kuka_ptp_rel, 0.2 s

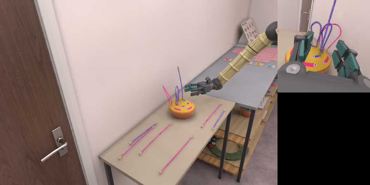R joints 95 49 30 81 64 -66 26, 825 -334 144, 50 87 6, 87 -49 -3, 60. Torso joints 744. Base. Camera 282 865 847, 56 -68 -48, -79 -61 -8

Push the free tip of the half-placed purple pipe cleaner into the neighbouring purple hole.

PTP_REL {A1 0.44, A2 0.59, A3 0.49, A4 -1.98, A5 -2.12, A6 -6.74, A7 5.86}
GRIP(59.2)
